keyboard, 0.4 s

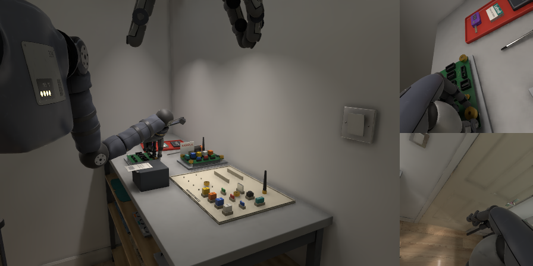R -9 -39 304, 0 100 0, 100 0 6, 96, tips 15 -12 123, 21 106 124, 4 106 125, -13 107 122, -28 104 102. L -197 370 1177, 1 100 0, 63 0 -77, 9, tips 15 -29 125, 16 -63 126, 6 -44 74, -10 -40 66, -21 -39 59. Base. Camera 414, 0 21 98, 100 0 0

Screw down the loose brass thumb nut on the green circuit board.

L> f1 e6 x9 thumb 1 -14 -4 index 1 11 -4 middle 0 0 -3 ring 0 0 -3 little 0 0 -2
